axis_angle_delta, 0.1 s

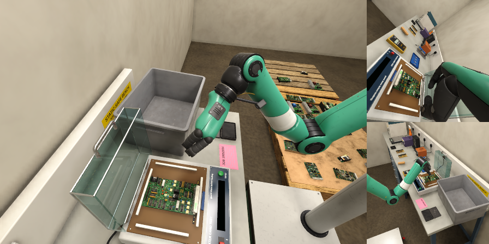R 685 156 223, 43 -1 -90, 28 95 12, 11, tips 24 35 133, 26 80 134, 8 54 93. Camera 672 499 652, 9 -71 -70, -99 -16 4

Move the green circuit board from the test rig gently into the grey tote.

position: -0.3 4.5 -2.7; rotation: -0.35 0.03 0.94 8.0; gripper: 1.2; thumb: 0.0 0.0 0.0; index: 0.0 0.1 0.0; middle: 0.0 0.0 0.0
